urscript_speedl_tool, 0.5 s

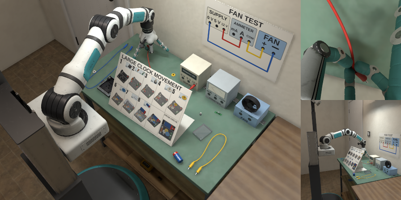R -82 1190 1316, 0 100 1, -27 0 96, 7, tips 0 -9 131, 101 -33 139, 10 9 132, -9 9 132, -99 -32 141. Base. Camera 2051, -5 78 62, 100 6 0

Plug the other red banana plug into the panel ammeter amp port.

speedl(in_tool([-0.012, -0.092, -0.151, -0.01, 0.00, 0.29]), a=5)
rq_move(255)
set_thumb([0.000, 0.000, 0.000])
set_index([0.000, 0.000, 0.000])
set_middle([0.000, 0.000, 0.000])
set_ring([0.000, 0.000, 0.000])
set_little([0.000, 0.000, 0.000])
set_base([0.000, 0.000, 0.000])
